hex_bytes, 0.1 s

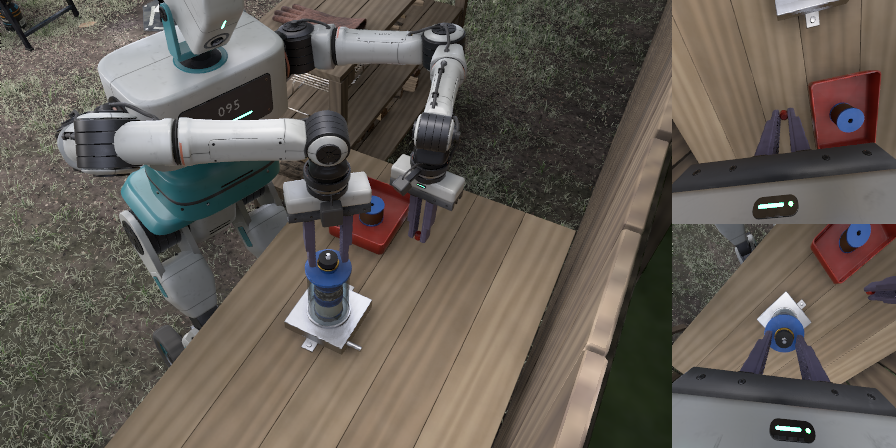R -13 832 675, 0 100 0, 98 0 19, 44. L 168 950 830, 0 100 0, -85 0 53, 15. Base. Camera 1819, 0 74 67, 100 0 0

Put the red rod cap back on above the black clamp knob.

8008008008047FE564A788057F56DE800800800FFF800800800
